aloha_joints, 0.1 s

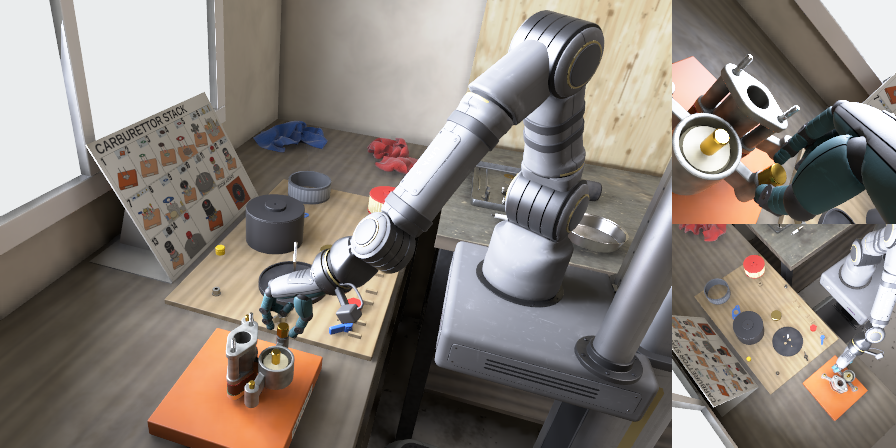R joints -60 20 -12 124 -79 29 119, 402 264 936, 11 0 -99, 99 0 11, 12, tips 12 22 104, 13 57 106, 6 36 63. Torso joints 585. Base. Camera 209 779 1430, 21 -84 -49, -95 -29 9
[-1.055, 0.349, -0.210, 2.162, -1.371, 0.498, 2.086, 0.15, 0.012, 0.022, 0.104, 0.013, 0.057, 0.106, 0.006, 0.036, 0.063, 0.585, 0.000, 0.000, 0.000]

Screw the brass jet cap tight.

[-1.023, 0.302, -0.258, 2.236, -1.716, 0.299, 2.180, 0.15, 0.012, 0.022, 0.104, 0.013, 0.057, 0.106, 0.006, 0.036, 0.062, 0.585, 0.000, 0.000, 0.000]
